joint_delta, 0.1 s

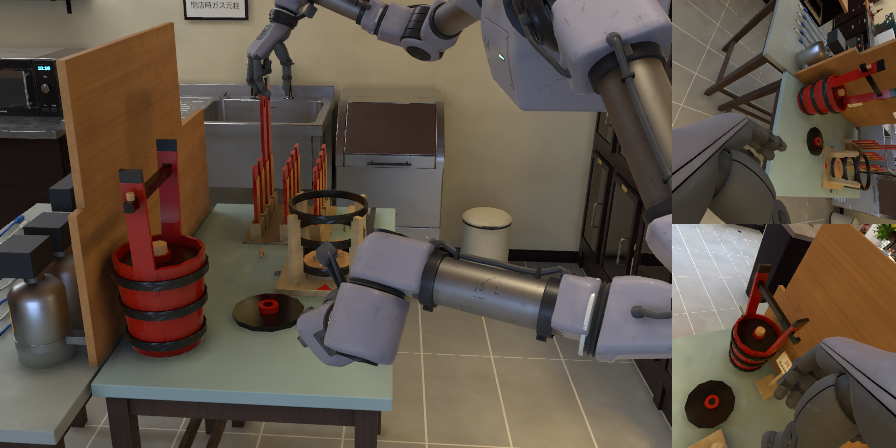R joints 26 63 82 78 -93 -33, 464 -596 492, -20 -3 -98, 84 50 -19, 32, tips 15 23 125, 23 70 125, 5 71 125, -11 40 66, -27 37 60. L joints -28 40 128 90 -60 55, 278 163 363, -30 -95 -8, -72 16 67, 96, tips 15 12 123, 26 -105 124, 5 -106 125, -16 -106 122, -40 -102 103. Torso joints 785. Base. Camera 250 1000 795, 5 -93 -37, -100 -5 0

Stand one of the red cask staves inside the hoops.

R498502501503502501501t499499500i500500500m500499500r500500499l500500500 L499500500500500500500t500500500i500500500m500500500 B482481517
